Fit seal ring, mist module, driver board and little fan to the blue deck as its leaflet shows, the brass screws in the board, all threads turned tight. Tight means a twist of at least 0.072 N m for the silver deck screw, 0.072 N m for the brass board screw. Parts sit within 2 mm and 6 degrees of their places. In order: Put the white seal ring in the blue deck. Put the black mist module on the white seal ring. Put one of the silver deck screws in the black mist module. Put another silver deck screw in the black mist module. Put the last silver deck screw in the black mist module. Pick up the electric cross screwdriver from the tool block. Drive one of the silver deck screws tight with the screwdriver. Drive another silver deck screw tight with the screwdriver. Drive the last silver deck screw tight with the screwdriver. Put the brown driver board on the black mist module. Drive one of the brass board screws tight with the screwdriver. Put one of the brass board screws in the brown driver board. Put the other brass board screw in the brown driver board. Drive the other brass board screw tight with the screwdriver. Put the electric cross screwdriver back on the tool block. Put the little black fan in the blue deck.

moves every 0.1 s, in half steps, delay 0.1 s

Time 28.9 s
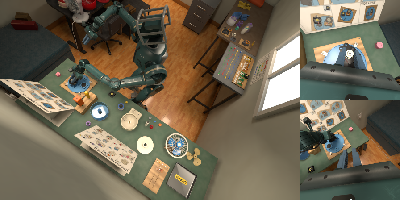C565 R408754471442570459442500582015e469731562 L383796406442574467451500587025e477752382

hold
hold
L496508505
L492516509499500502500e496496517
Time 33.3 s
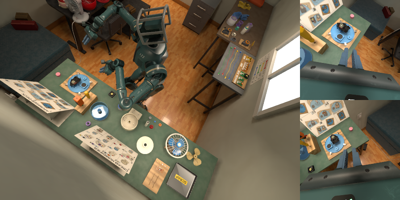C565 R408754470442571459442500582015e469729562 L444764417430570512517500599013e499739338

hold
hold
hold
B500502502
B500504507
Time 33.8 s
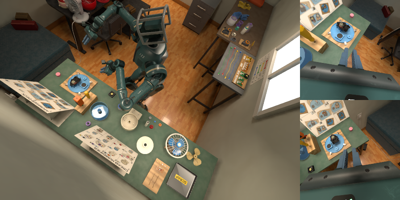C565 R408754471442571459442500582015e469729562 L445765417430571512517500599013e500739337

B501508512
B501511516
B501514520
B501517525
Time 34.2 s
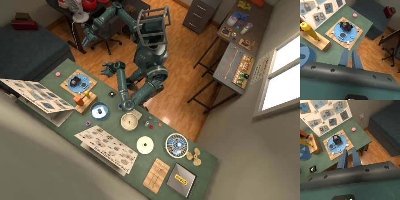C565 R408754463444571457440500580015e467729556 L446765411430571510514500599013e504739333

B502520530
B502522534
B502525538
B501527541
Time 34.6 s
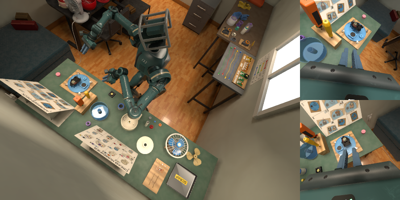C565 R409754443447571453433500574015e460729541 L452765394429571504506500600013e516739321

B501529545
B502531548
B502534550
B502535553
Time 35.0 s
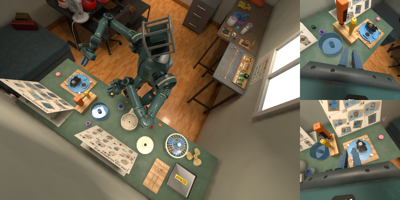C565 R415754413454571446424500565015e452729516 L463764370429571495492500600013e536739306

L502500501 B502537556
B502538558
B502539558
B502539560
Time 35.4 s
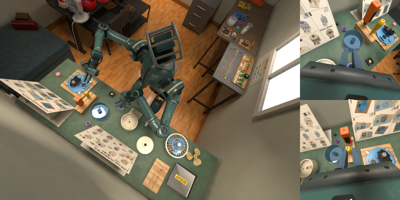C565 R427754376464571439414500552015e446729484 L482765342431571483476500597013e564739291

L500500500 B502540561
B501540561
B501540561
B502541561
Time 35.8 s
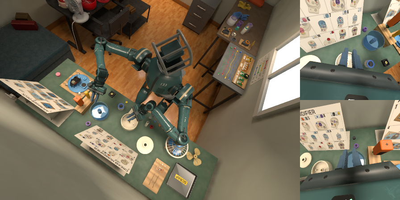C565 R447754339475571434406500535015e447729449 L507765315435571471459500591013e597739280

B502540559
B502539559
B502537557
B502536555
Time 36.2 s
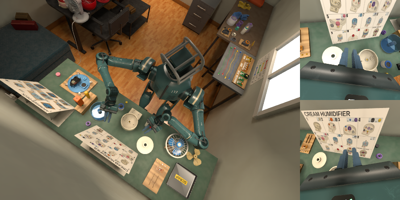C565 R474754306487571430402500518015e454729414 L537765293442571460443500582013e632739274

B502535553
B502534551
B502532548
B501530545
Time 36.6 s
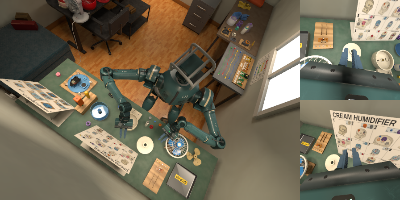C565 R501754281499571429400500502015e465729384 L566765278449571451431500572013e663739275

B501527542
B502525538
B502522534
B502520530
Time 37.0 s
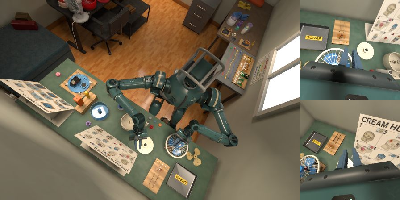C565 R526754265507571430401500490015e476729363 L591765270455571445422500563013e687739279

B501517525
B501514521
B501510516
B501507512
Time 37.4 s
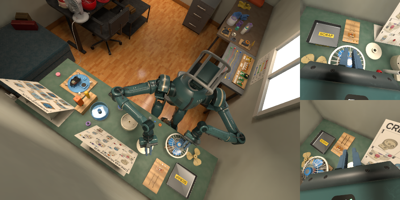C565 R543754256513571430402500482015e485729350 L607765267459571442418500557013e702739283

B500505507
hold
hold
hold
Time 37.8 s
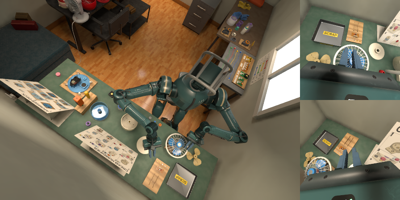C565 R548754254515571431402500479015e488729346 L611765266461571441416500555013e706739285

hold
hold
hold
hold
R514516483504500501500
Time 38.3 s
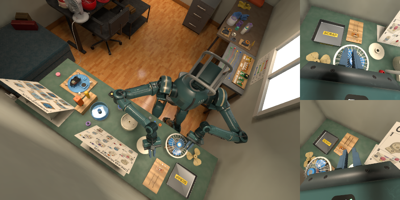C565 R547754254515571431402500479015e488729346 L611765266461571441416500555013e706739285

R528534466510498503500
R545554454519498505500
R553568453526498506500
R561576456531496507500
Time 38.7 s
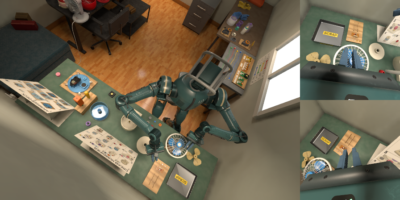C565 R554762247514578438402500479015e492730337 L611765266461571441416500555013e706739285

R560576464535496508500
R561574472535496508500
R560572476535496508500
R562570478535494510500
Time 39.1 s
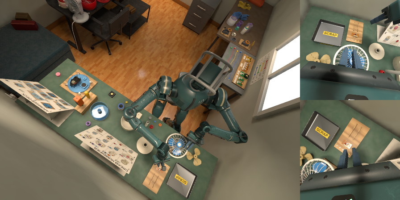C565 R567778240510591460403500476015e506732318 L611765266461571441416500555013e706739285

R562570481535494510500
R567574484534496509500
R565576486531498509500
R564578487527496509500
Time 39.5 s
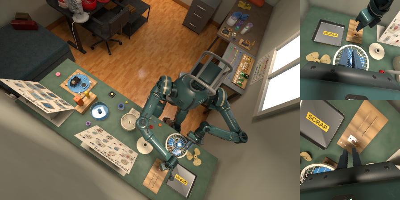C565 R581794236504599486404500472015e526736303 L611765266461571441416500555013e706739285

R557576490521498506500
R536566493512498504500
R515550497506500502500
R501526498
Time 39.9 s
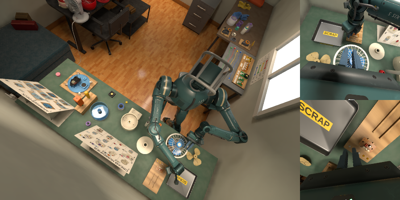C565 R591809234500600500405500470015e548743296 L611765266461571441416500555013e706739285

hold
hold
R498514499
R501526498
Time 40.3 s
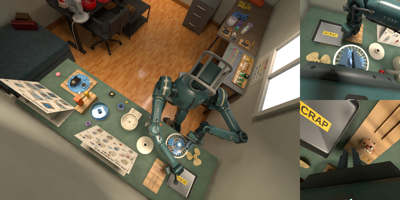C565 R592811234500600500404500471015e549745296 L611765266461571441416500555013e706739285

R501528498
R500520500499498502500
R500518500
R502518501500500500500
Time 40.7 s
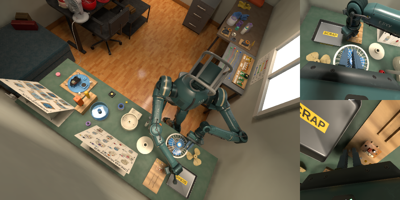C565 R592816234499600500405499470015e551748297 L611765266461571441416500555013e706739285

R500512500
hold
hold
R500502500500500500496
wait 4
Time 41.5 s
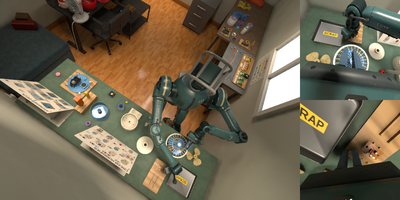C565 R592818234500600500405500470015e552749297 L611765266461571441416500555013e706739285

hold
R498502499500500500497
hold
hold
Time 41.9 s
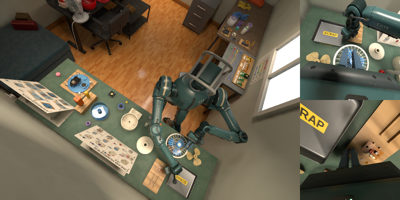C565 R592818234500600500405500470009e552749297 L611765266461571441416500555013e706739285

hold
R500502500500500500497
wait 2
R500484500
R496466502
R482452509
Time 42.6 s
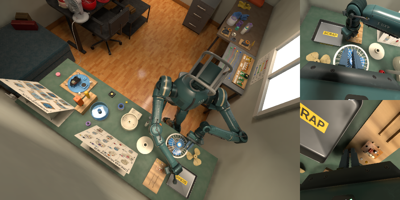C565 R592816234500600500405500470008e551748297 L611765266461571441416500555013e706739285

R467452519
R442454530
R426460544502502501500
R417462552e401470536
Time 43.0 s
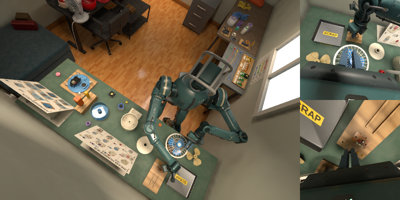C565 R582806239499600500405499470008e539743298 L611765266461571441416500555013e706739285

R418464554501502498500
R415464558501502498500
R417468559503502500500
R416468556
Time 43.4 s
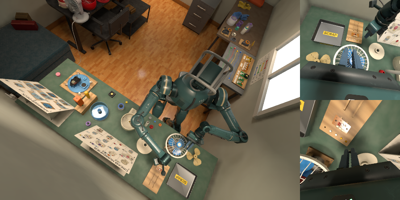C565 R565799251500600500404500472008e519738308 L611765266461571441416500555013e706739285

R416472556500502500500
R418478557500504500500
R422484553
R439490541
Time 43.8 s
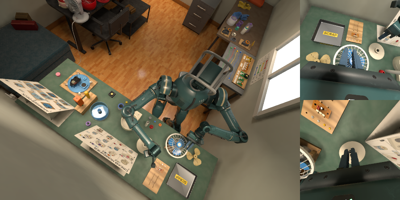C565 R547793262500600499404499474008e503735321 L611765266461571441416500555013e706739285

R457498527
R476500514
hold
R500500500
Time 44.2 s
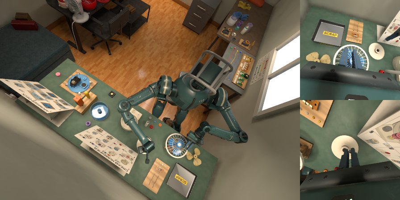C565 R539792267500600500404500474008e496734330 L611765266461571441416500555013e706739285

hold
B500499499
B500496493
B500490481
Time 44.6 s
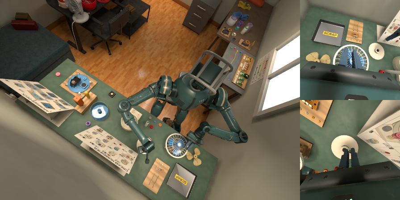C565 R539792268499600500403499474008e496734330 L611765266461571441417500555013e706739285

B499483466
B498476453
B497471444
B497468438
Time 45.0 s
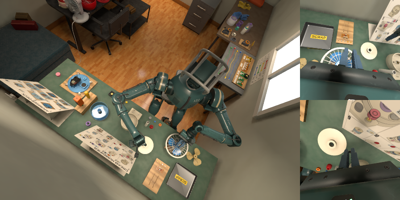C565 R519792279499600500401499485008e486734343 L591765269454571446423500564013e691739279

B497466435
B498466435
B498468438
B498472445
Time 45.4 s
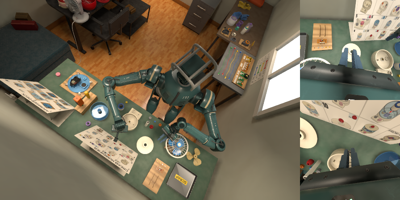C565 R489792304500600500400500504008e468734372 L557765281445571455437500577013e658739271

B498478456
B498484468
B499491482
hold
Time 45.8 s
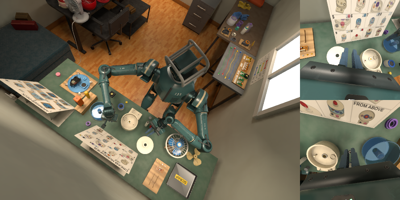C565 R472792322500600500401500516008e459734396 L537765291440571462446500584013e633739269

hold
hold
hold
hold
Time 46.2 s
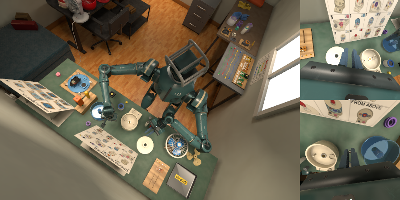C565 R472792322500600500401500516008e459734397 L537765291440571462447500585013e631739269

R491490521500502500500
R479480545500504500500
R464476571500508500500
R456478583500512500500
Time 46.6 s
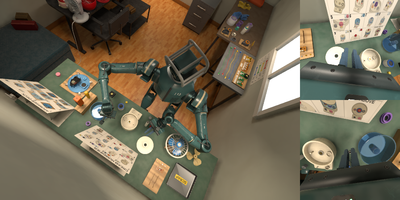C565 R469790329499600500402499518008e458734402 L537765291440571463447500585013e631739269

R453478590500516500500
R452476592501518498500
R450478591501518498500
R448480589500520500500
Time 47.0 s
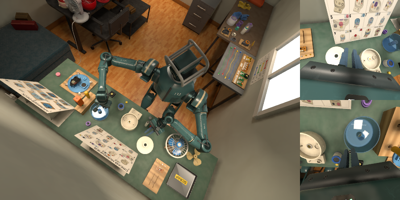C565 R459785348500600500405500530008e459732422 L537765291440571463447500585013e631739269

R446480590500522500500
R446480590500524500500
R443482587501526498500
R441484586501526498500
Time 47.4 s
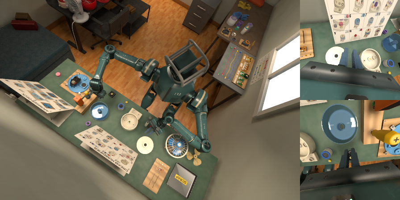C565 R447780367500600500411500545008e464732439 L537765291440571463447500585013e631739269

R438486584502526501500
R434486583502528501500
R429490579500528500500
R425494573500528500500
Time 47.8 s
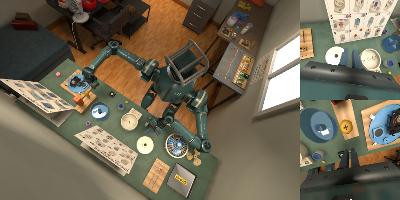C565 R433777385500600500422500562008e470732449 L537765291440571463447500585013e631739269

R421500570501528498500
R417504564503526500500
R412514558502524501500
R410524548500524503500
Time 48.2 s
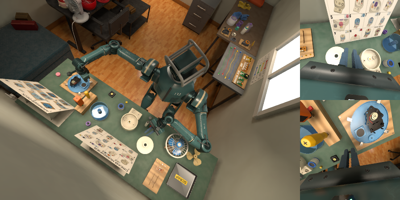C565 R416777399502600500436501577008e470731451 L537765291440571463447500585013e631739269

R411538537502522501500
R414552523502520501500
R429568512500516503500e474506440 Le498500499
R447576506500512503500
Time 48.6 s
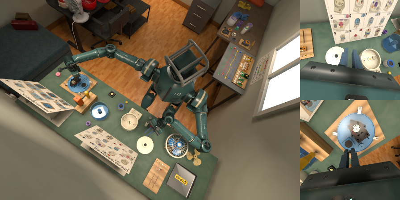C565 R398787406502600500449501586008e465733441 L537765291440571463447500585013e631739269

R469564501500508503500
R488550498
R497528497
hold
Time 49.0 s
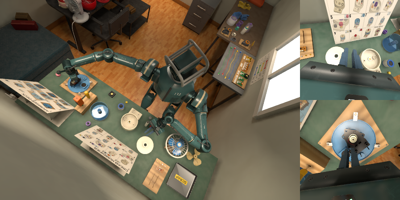C565 R392799407502600500453501588008e462735433 L537765291440571463447500585013e631739269

hold
hold
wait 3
R500500497
hold
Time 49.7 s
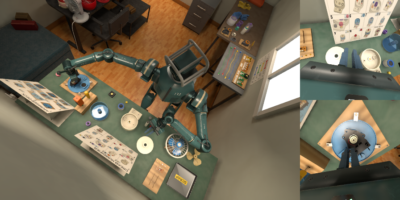C565 R392800406501600500453501588008e462735433 L537765291440571463447500585013e631739269

hold
hold
R502512501
R503526500503502500500
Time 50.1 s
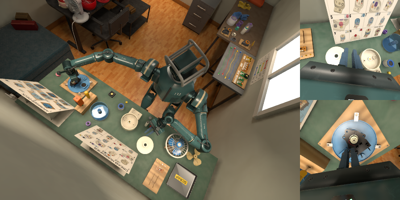C565 R392800406501600500453501588008e462735433 L537765291440571463447500585013e631739269

R502528501
R500522500
R500516500
R500512500
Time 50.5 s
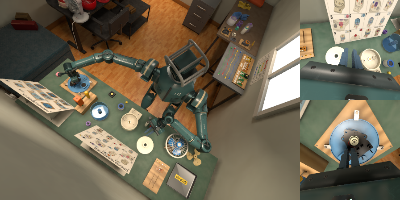C565 R393805406501600501454500589008e462736432 L537765291440571463447500585013e631739269

R500510500
R500510500
hold
hold
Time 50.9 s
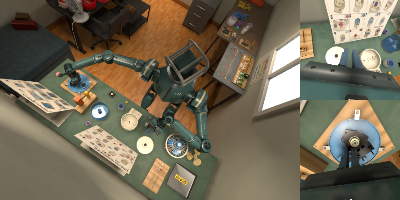C565 R393807406501600501454500589008e462737431 L537765291440571463447500585013e631739269

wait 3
R500502503
hold
hold
R500502503500500500505
hold
hold
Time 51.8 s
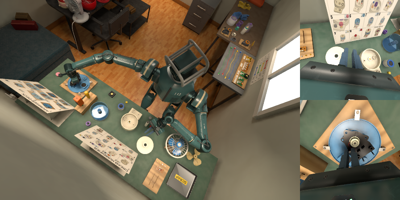C565 R393807406501600501454500589009e462737431 L537765291440571463447500585013e631739269

hold
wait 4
R500498497
hold
hold
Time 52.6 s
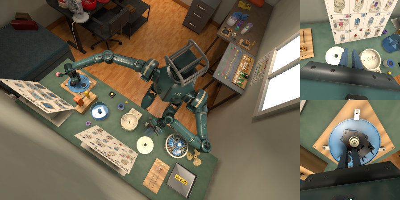C565 R393807406501600501454500589013e462737431 L537765291440571463447500585013e631739269

hold
R500480500 L514512483503502497500
R501456498500498500500 L530528463503504493500
R505432494497496503500 L547542445508508486500
R509420489495494509500 L553552437511512480500
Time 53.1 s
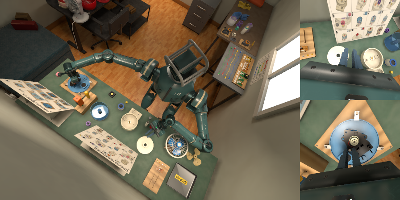C565 R393803406501600501453500588013e462736432 L540767288441573464448500585013e637740269

R518410481493490512500 L557556433513516477500
R527404473492488514500 L558556434513518474500
R537408463489486517500 L556552437513518472500
R545416457488484518500 L555548439511518470500
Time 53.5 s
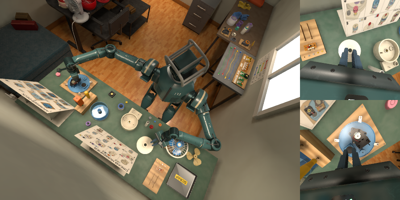C565 R396784402492600496447500585013e466732442 L552779274451584477458500591013e653741272

R556424450485482519500 L555544439511518470500
R563434441484482520500 L557544438509516469500e507492501
R568448431482482519500 L557544436508518471500
R570460426481482518500 L558542431507518469500
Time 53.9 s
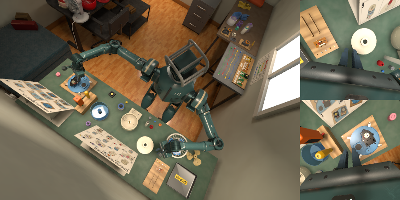C565 R408767392478596484437499578013e472732453 L564789261470595490469500595013e656740273

R570472420481482518500 L561544431507516469500
R569482412481480518500e508508509 L563548428505516471500e488502498
R564494408481482518500 L561550431502514476500
R558502403480482515500 L552552439501512480500
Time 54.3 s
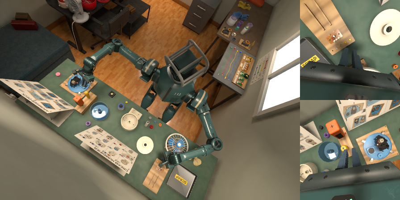C565 R422760375468589468428499569013e475732457 L577799246490599499482500598013e654741273

R551514402482484513500 L533550462500508487500
R544522397482484513500 L517546483
R536530398484486510500 L502526494500500497500
R526536400485488509500
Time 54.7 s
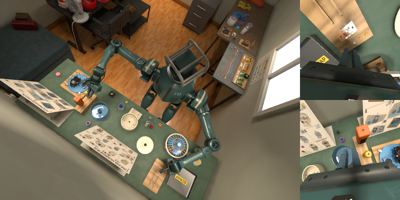C565 R434763354464580452420500560013e472732453 L585809237500600500488500599013e651743272

R515544404487490507500 L498500499
R508548417489492507500
R502546440492494507500
R498542465495496503500
